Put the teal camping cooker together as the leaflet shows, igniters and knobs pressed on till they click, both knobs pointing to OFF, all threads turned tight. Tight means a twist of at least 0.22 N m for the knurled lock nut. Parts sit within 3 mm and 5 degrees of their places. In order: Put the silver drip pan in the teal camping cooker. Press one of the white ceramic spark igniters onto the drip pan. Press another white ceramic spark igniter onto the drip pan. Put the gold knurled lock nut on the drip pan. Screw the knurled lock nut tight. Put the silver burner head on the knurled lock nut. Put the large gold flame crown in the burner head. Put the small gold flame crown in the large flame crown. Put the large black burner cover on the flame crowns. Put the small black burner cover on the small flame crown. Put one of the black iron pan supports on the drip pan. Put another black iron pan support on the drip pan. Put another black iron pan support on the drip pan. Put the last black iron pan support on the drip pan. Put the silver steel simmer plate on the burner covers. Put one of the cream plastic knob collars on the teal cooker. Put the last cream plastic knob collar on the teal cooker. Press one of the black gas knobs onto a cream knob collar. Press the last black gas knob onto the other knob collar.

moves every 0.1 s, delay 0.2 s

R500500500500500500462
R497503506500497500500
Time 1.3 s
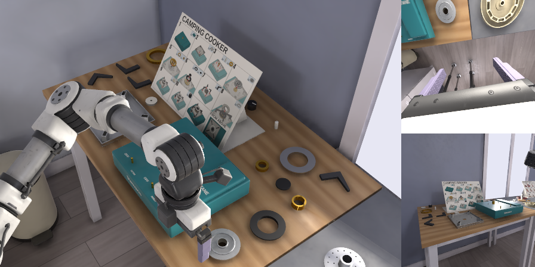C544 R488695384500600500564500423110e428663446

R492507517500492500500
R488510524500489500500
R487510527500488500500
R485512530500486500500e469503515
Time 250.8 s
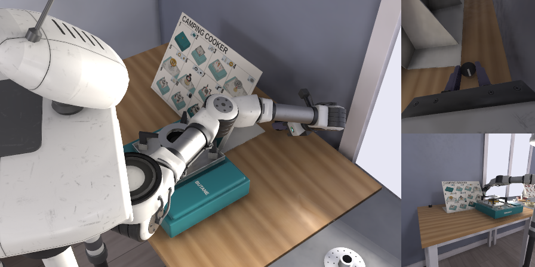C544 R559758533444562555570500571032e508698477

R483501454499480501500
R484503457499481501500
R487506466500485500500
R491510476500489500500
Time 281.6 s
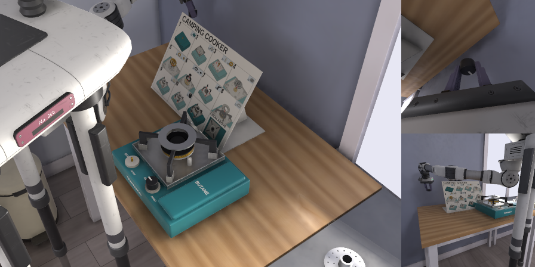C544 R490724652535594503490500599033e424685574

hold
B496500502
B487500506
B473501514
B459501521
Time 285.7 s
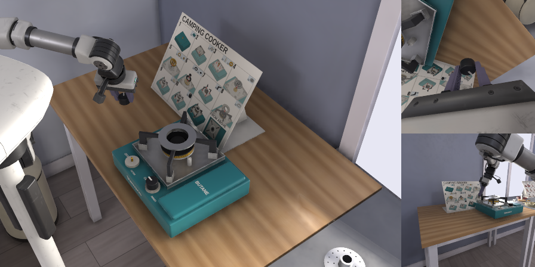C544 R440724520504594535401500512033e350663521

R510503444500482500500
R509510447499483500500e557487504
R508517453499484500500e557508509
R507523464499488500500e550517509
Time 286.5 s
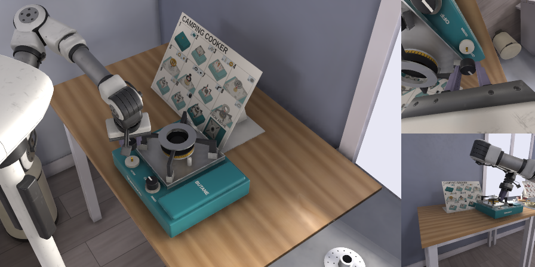C544 R446736486490594534404499473033e389663527

hold
R500500500
hold
hold
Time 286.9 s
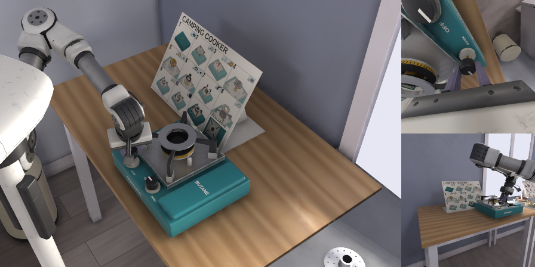C544 R446740485490593534404499473033e391665528

hold
hold
R501500501
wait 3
R498502501
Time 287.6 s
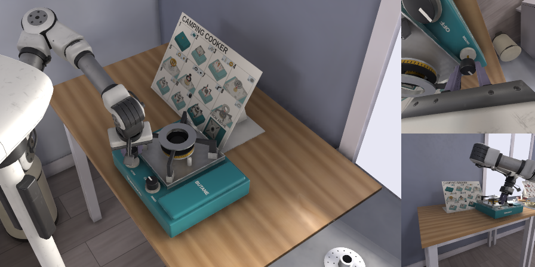C544 R447740486490593534404499473033e391665528

R497504501
R497504501
R499503500
R500504500
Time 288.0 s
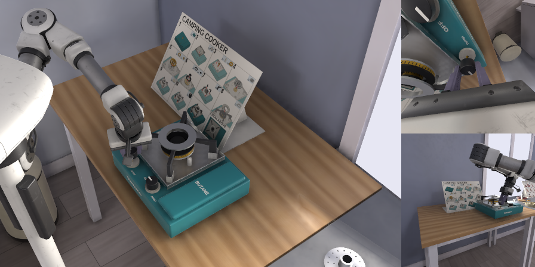C544 R446741486490593534404499473033e390665528

R500506499
R500507500
R500507500
R500505500
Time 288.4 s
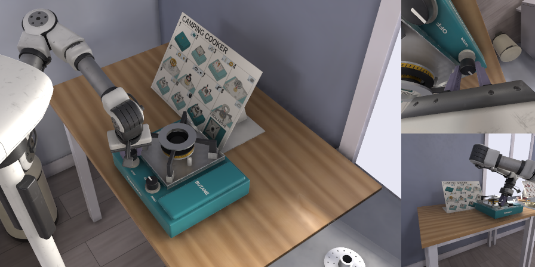C544 R446743486490593534404499473033e391666528

hold
hold
hold
R500504500
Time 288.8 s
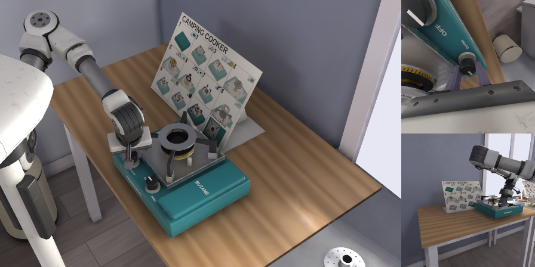C544 R446745486490594534404499473033e391667528

R500509500
R500510500
R500508500
hold
R500507500499500501500
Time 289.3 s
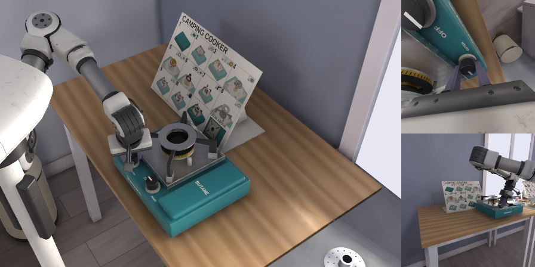C544 R446746486490593534404500473033e392668529

R500505500
R500503500
hold
hold
R500501500
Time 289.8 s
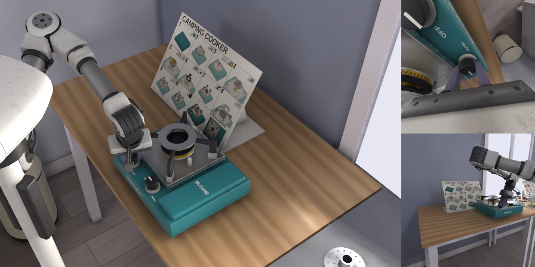C544 R446746486490593534404499473033e392668529

R500499500
hold
hold
R500500500
R500501500500500500512
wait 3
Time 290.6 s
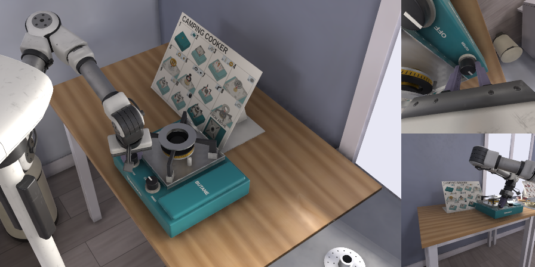C544 R446746486490593534404499473033e392668529

hold
hold
hold
hold
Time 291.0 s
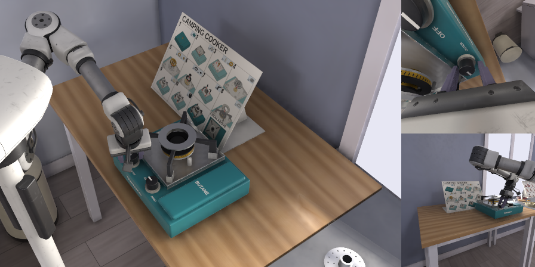C544 R445747486489593534404499473044e392668529

R502494501
R502487501499500500500
R500481500498500499500
R498477498497500499500
R496472496493500498500
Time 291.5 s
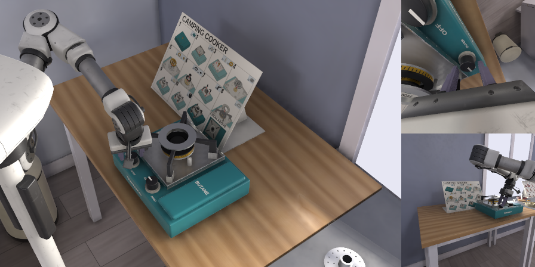C544 R446743486489594533404499473045e391666528

R495468494490500497500e468502501
R493465493488500496500
R492462492487500496500
R492461492487500497500
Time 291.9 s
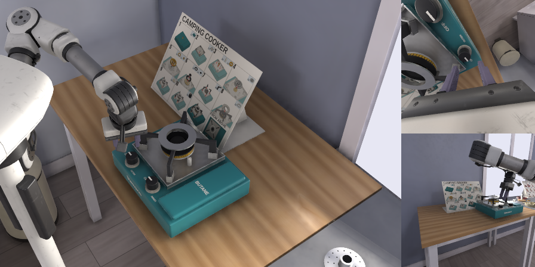C544 R444731484493597523404500473045e381664528

R493463492487500497500
R495470493489500497500e483509500
R496477495492500498500e489508501
R498488497
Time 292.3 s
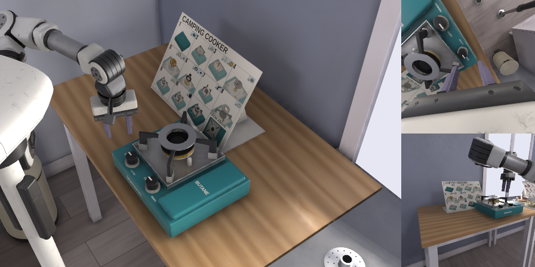C544 R441714480499600504404501473045e367667527

R499496499498500500500
R500500500
hold
hold
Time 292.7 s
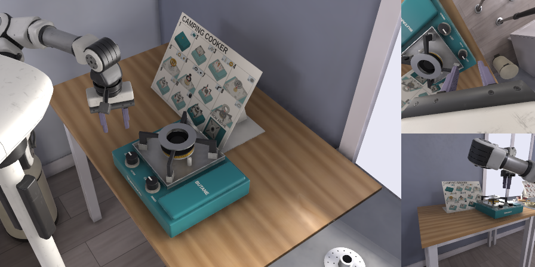C544 R440711479500600499404500473045e365669527

hold
hold
hold
hold
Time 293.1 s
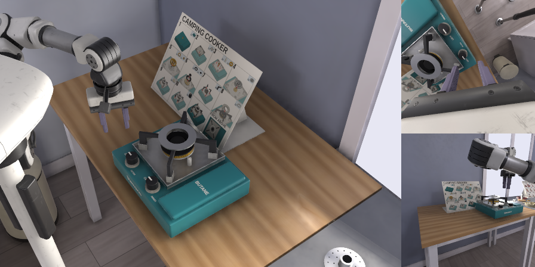C544 R440711479500600499404500473045e365669527

hold
hold
hold
hold
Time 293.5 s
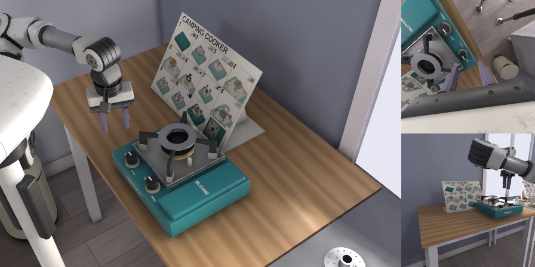C544 R440711479500600500404500473045e365669527

done
